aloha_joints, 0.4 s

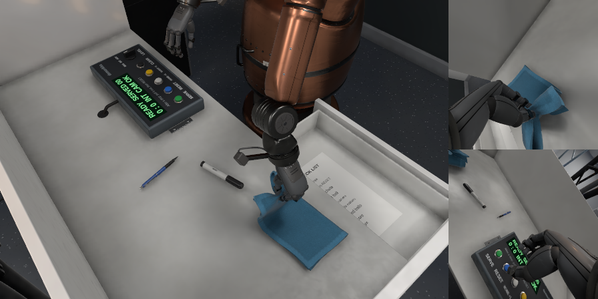R joints -38 38 -28 136 6 -24 -7, 418 -57 939, 1 0 -100, 97 25 1, 35, tips 13 16 104, 18 63 106, 3 64 105, -11 64 102. L joints 11 56 -24 84 141 -32 -79, 497 422 826, 0 -27 -96, 2 -96 27, 2, tips 12 -27 105, 16 -42 105, 2 -40 105, -11 -39 102. Torso joints 156. Camera 852 714 1542, -37 -52 -77, -78 62 -5
[0.192, 0.983, -0.411, 1.468, 2.469, -0.550, -1.382, 0.02, 0.012, -0.027, 0.105, 0.016, -0.042, 0.105, 0.002, -0.040, 0.105, -0.011, -0.039, 0.102, -0.661, 0.669, -0.481, 2.379, 0.108, -0.411, -0.117, 0.44, 0.013, 0.016, 0.104, 0.018, 0.063, 0.106, 0.003, 0.064, 0.105, -0.011, 0.064, 0.102, 0.156]

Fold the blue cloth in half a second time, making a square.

[0.640, 1.053, 0.025, 1.138, 2.481, -0.750, -1.741, 0.00, 0.015, -0.051, 0.095, 0.016, -0.027, 0.098, 0.004, -0.034, 0.102, -0.011, -0.039, 0.102, -0.657, 0.673, -0.479, 2.378, 0.106, -0.415, -0.116, 0.44, 0.012, 0.016, 0.104, 0.017, 0.064, 0.105, 0.003, 0.064, 0.106, -0.010, 0.064, 0.102, 0.157]
